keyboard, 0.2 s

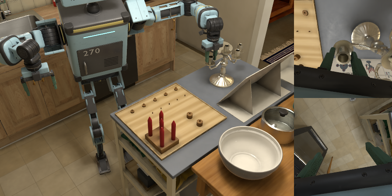R -514 787 1058, 0 100 0, 93 0 37, 110. L 327 873 1412, 0 100 0, 91 0 42, 39. Base. Camera 1077, -2 63 78, 100 4 0

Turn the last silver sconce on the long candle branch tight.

L> s1 q24
